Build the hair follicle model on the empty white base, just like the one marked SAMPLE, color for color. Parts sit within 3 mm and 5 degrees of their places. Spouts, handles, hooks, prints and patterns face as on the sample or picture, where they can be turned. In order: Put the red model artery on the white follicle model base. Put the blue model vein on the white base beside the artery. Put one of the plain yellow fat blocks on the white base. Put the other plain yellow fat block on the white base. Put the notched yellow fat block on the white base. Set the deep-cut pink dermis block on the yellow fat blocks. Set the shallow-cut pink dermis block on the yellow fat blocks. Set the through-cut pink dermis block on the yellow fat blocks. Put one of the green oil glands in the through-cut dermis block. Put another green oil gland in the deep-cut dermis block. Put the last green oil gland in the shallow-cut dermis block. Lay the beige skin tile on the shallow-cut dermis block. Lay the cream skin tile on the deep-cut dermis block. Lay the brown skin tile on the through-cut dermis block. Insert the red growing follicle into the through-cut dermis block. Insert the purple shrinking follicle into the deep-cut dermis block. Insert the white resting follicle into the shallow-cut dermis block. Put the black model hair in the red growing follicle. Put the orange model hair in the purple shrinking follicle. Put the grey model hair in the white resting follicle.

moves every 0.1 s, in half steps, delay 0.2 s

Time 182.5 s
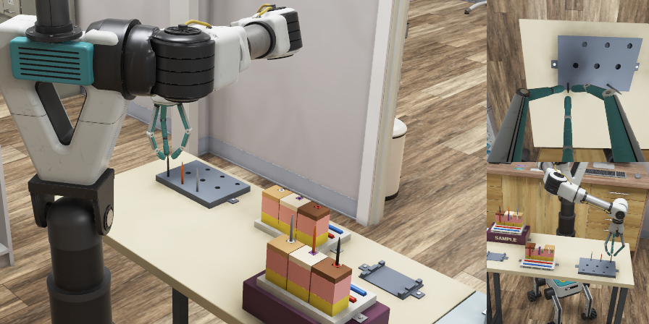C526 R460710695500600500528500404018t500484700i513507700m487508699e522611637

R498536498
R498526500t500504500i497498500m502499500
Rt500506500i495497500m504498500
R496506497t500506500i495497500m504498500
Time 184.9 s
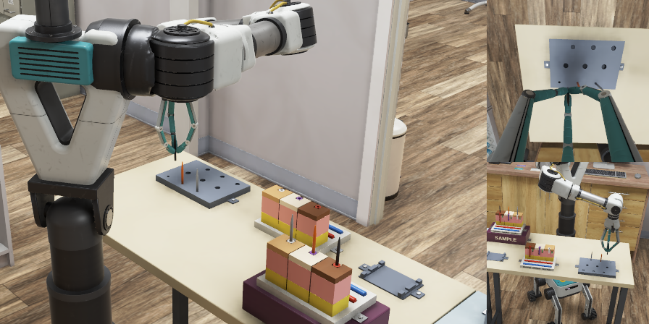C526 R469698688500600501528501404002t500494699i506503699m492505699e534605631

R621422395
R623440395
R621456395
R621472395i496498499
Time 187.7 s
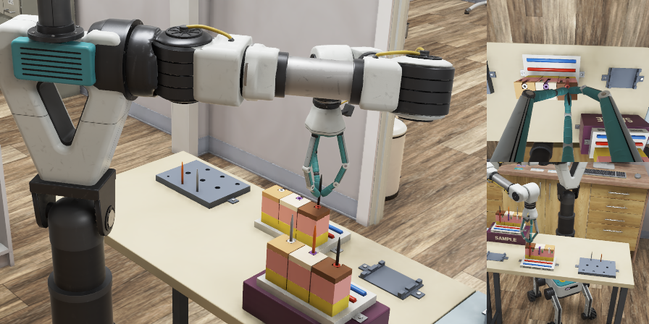C526 R551695621500600500528500404002t500494699i506504700m492505699e575604538

R495502503
R498504500
R498504498
R498508498
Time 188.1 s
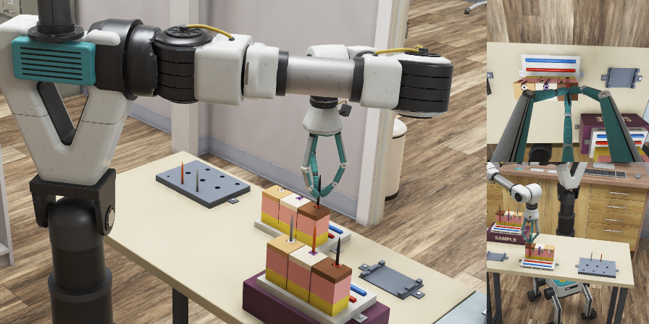C526 R550696622502600498528497404002t500494699i506504700m492505699e575604540

R496508499
hold
hold
hold
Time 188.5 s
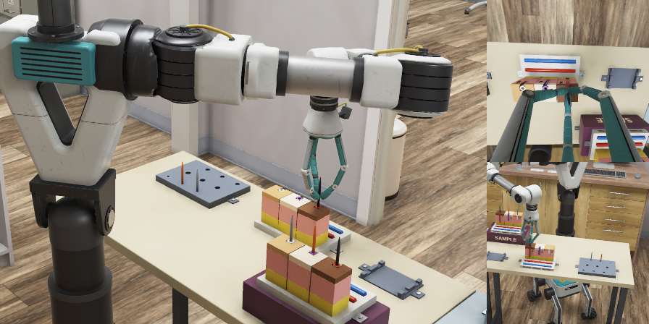C526 R550697622502600498528497404002t500494699i506504700m492505699e575604541

hold
R498504498
R498508498
R498512498
R496514497
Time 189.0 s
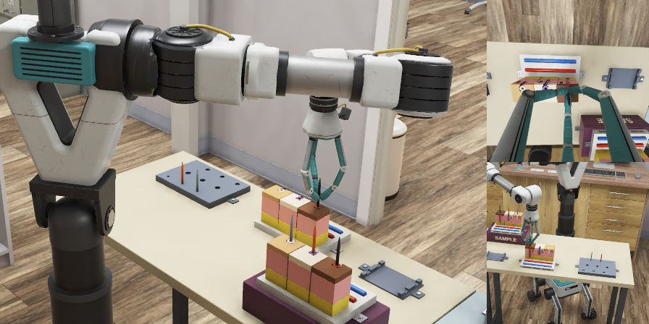C526 R550698621502600498528497404002t500494699i506504700m492505699e575604541

R496512497
R496510497i495498498m504498499
hold
hold
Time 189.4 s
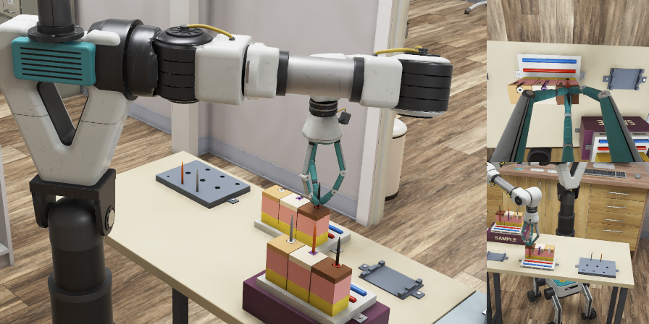C526 R550701621502600498528497404002t500494699i506504700m492505699e575604542

hold
hold
Rt500501500i498499499m502499499
R498496500t500499500i500500501m501500500
Ri501500500m499501500
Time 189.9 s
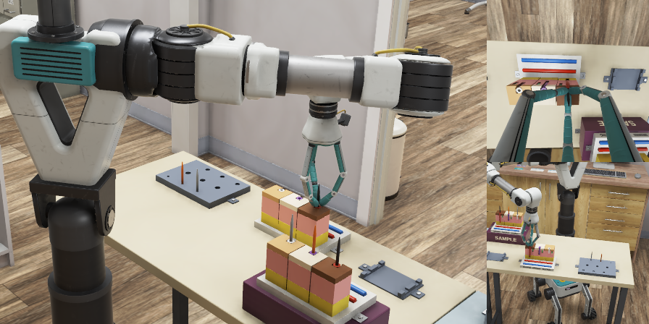C526 R550701621502600498528497404002t500494699i506504700m492505700e575604542

Rt500498500i501501500m498501500
Rt500498500i502501499m498501500
R496496497t500497500i503502500m497501500
Rt500494500i505503500m496502500
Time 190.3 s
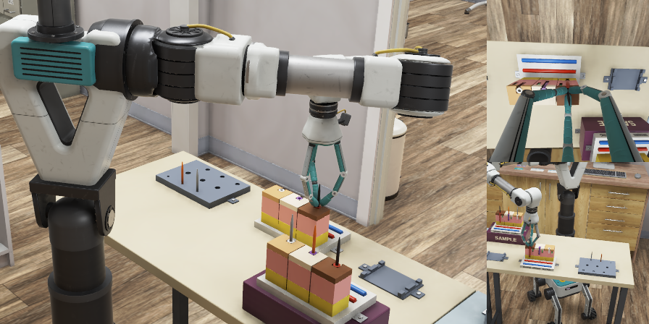C526 R550701621502600498528497404005t500492700i507504700m491506700e575604542

Ri504502500m498501500
Rt500497500
hold
R498492500
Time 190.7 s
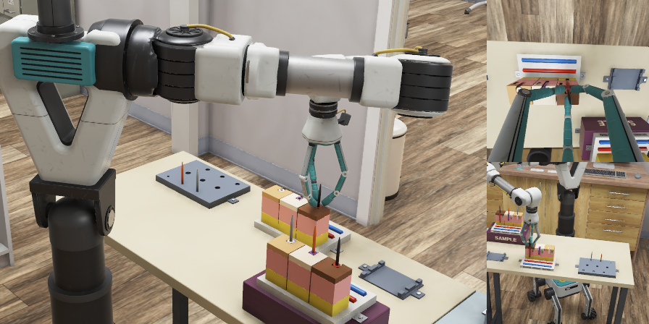C526 R550701621502600498528497404016t500486700i512507700m487508700e575604542

R498482500
R498464500
R496440497
R492420501
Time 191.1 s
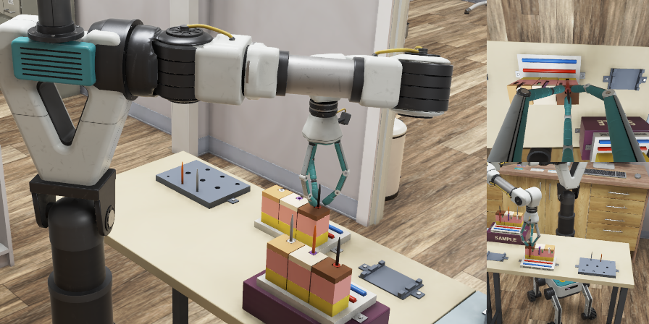C526 R550699621502600498528497404016t500486700i512508700m487508700e575604541

R485410506
R470418519
R449436536
R426460556
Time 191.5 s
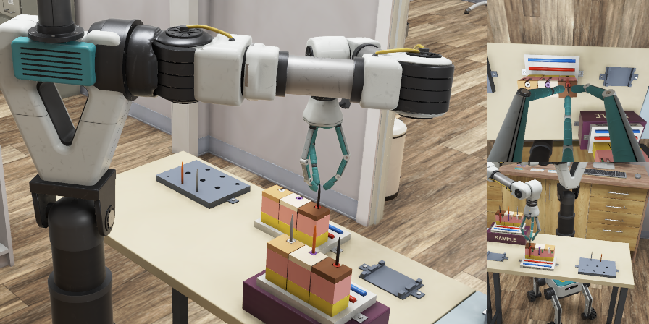C526 R549687622502600498528498404016t500486700i512508700m487508700e575603540

R400478577500500500500
R384490590
R374496597502500500500
R370498598
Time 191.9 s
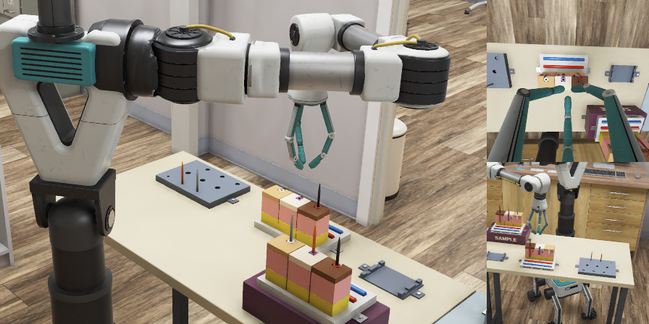C526 R537681631502600498528497404016t500486700i512508700m487508700e575602558

R370498598504500503500
R368498598t500499500i501500500
R370496598
R370500598
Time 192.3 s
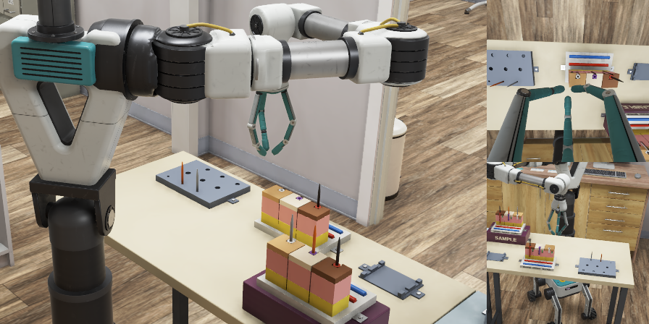C526 R519681646502600498528498404016t500486700i512508700m487507700e572602578

R370506598502500502500
R370520598
R372540598504500503500
R379562591
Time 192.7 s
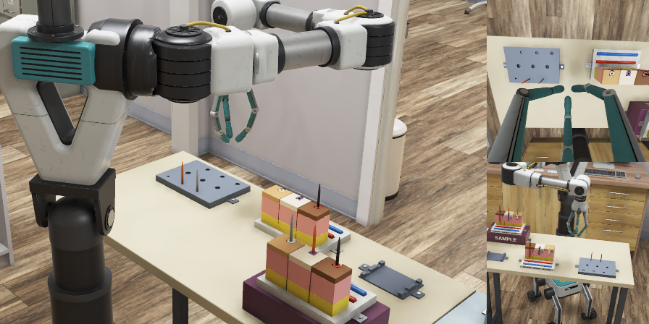C526 R498681663501600499528498404018t500485700i513508700m487507700e561603603

R391584581
R412590564e414478579
R438588544
R465568529
